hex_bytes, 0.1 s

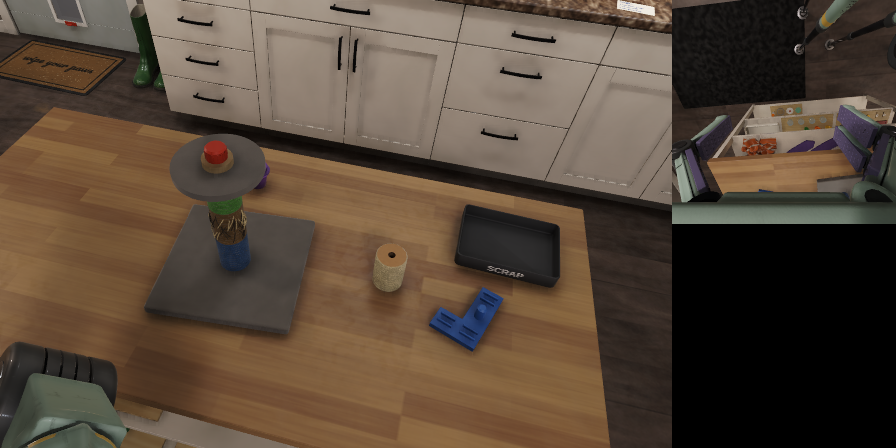R -62 510 -93, 0 100 0, -94 0 34, 120. Base. Camera 806, 3 74 67, 100 -4 0

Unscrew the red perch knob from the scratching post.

80080080080080080000190B7D282F
